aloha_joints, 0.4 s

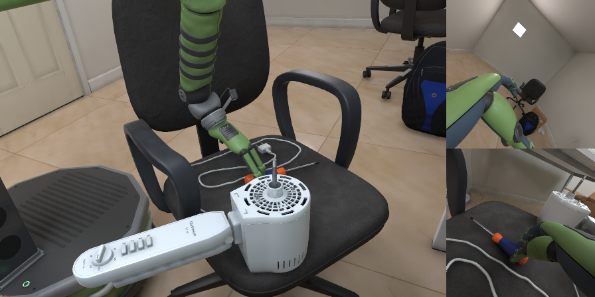R joints 85 87 18 96 25 -69 6, 226 -613 454, 16 -11 -98, -47 -88 2, 23, tips 28 47 145, 24 87 145, 6 84 146. L joints -21 52 0 139 -4 -83 56, 533 -87 1014, 38 -88 -27, -92 -36 -12, 118, tips 15 27 141, 23 -110 144, 6 -110 144. Torso joints 526. Camera -432 -980 987, 72 47 -52, 50 -86 -10
[-0.361, 0.900, 0.005, 2.425, -0.075, -1.447, 0.973, 1.00, 0.015, 0.027, 0.141, 0.023, -0.110, 0.144, 0.006, -0.110, 0.144, 1.479, 1.520, 0.317, 1.679, 0.431, -1.197, 0.103, 0.20, 0.028, 0.047, 0.145, 0.024, 0.087, 0.145, 0.006, 0.084, 0.146, 0.526]

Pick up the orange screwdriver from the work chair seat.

[-0.361, 0.899, 0.005, 2.426, -0.075, -1.446, 0.973, 1.00, 0.015, 0.027, 0.141, 0.023, -0.110, 0.144, 0.006, -0.110, 0.144, 1.491, 1.474, 0.332, 1.745, 0.438, -1.216, 0.100, 0.07, 0.028, 0.089, 0.131, 0.023, 0.063, 0.142, 0.006, 0.066, 0.142, 0.525]
